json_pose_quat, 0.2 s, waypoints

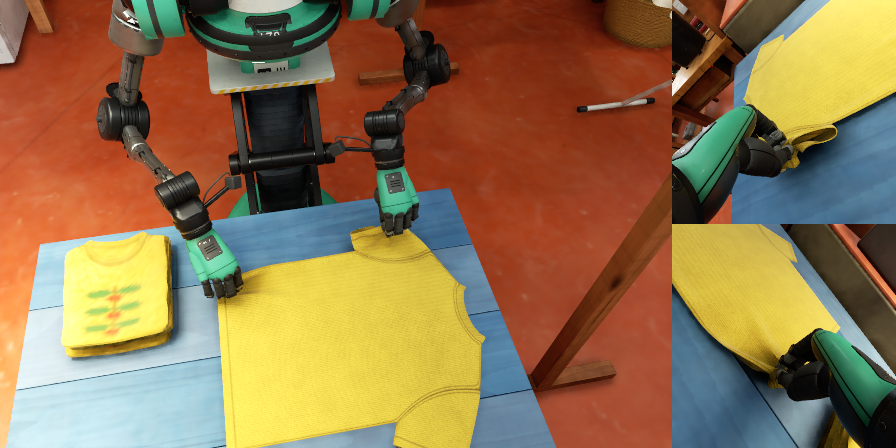R 493 -146 29, 1 2 -100, 90 43 2, 0, tips 16 49 120, 20 59 126, 3 52 123, -12 50 122, -28 52 109. L 424 188 51, 1 1 -100, -100 -8 -1, 0, tips 19 -48 121, 16 -60 126, 5 -51 123, -12 -50 122, -27 -52 109. Base. Camera 1113 -51 988, -60 12 -79, 18 98 1
{"right": {"position": [0.493, -0.146, 0.029], "rotation": [0.002, -0.534, -0.846, -0.010], "gripper": 0.000, "thumb": [0.016, 0.049, 0.120], "index": [0.020, 0.059, 0.126], "middle": [0.003, 0.052, 0.123], "ring": [-0.012, 0.050, 0.122], "little": [-0.028, 0.052, 0.109]}, "left": {"position": [0.424, 0.188, 0.051], "rotation": [0.005, -0.733, 0.680, -0.001], "gripper": 0.000, "thumb": [0.019, -0.048, 0.121], "index": [0.016, -0.060, 0.126], "middle": [0.005, -0.051, 0.123], "ring": [-0.012, -0.050, 0.122], "little": [-0.027, -0.052, 0.109]}, "base": [0.000, 0.000, 0.000]}

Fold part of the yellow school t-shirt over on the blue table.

{"right": {"position": [0.498, -0.146, 0.037], "rotation": [0.007, -0.557, -0.831, -0.001], "thumb": [0.019, 0.069, 0.109], "index": [0.019, 0.037, 0.117], "middle": [0.005, 0.047, 0.121], "ring": [-0.012, 0.049, 0.122]}, "left": {"position": [0.439, 0.188, 0.073], "rotation": [-0.004, -0.729, 0.685, 0.007], "thumb": [0.019, -0.069, 0.109], "index": [0.020, -0.038, 0.117], "middle": [0.004, -0.048, 0.121], "ring": [-0.012, -0.051, 0.122]}}
